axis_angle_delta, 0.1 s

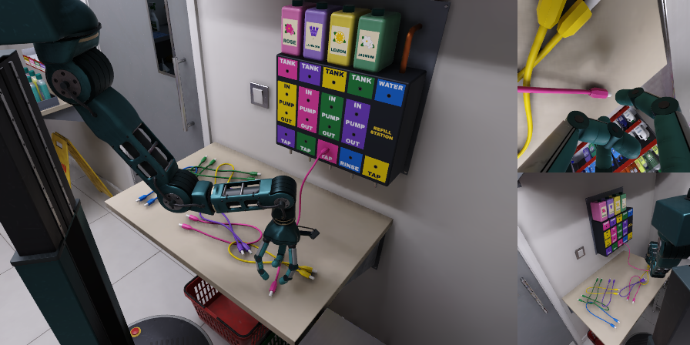R 470 -183 946, -24 -44 -86, -41 -76 50, 37, tips 0 30 106, 22 13 152, -22 13 152. Base. Camera 338 -815 1713, 12 82 -56, 99 -16 -2

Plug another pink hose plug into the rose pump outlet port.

position: 0.0 0.3 -1.4; rotation: 0.01 -0.35 -0.94 1.3; gripper: 3.7; thumb: 0.0 0.0 -0.1; index: 0.0 0.1 0.0; middle: 0.0 -0.1 -0.1
base: 0.0 0.0 0.0
